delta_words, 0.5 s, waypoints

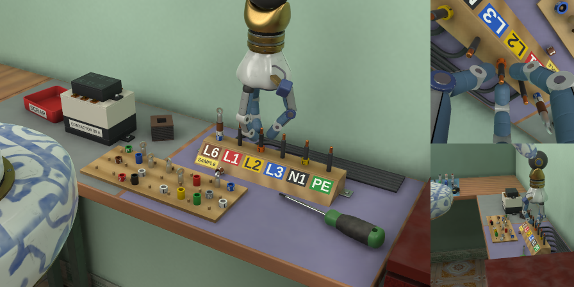R 83 452 871, 0 100 -1, -97 0 25, 18, tips 0 -17 146, 15 9 146, -15 8 146. Base. Camera 1243, 0 48 88, 100 -1 0

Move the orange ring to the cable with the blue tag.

R down 29 tipaway 0 open 1t500500500i500500500m500500500
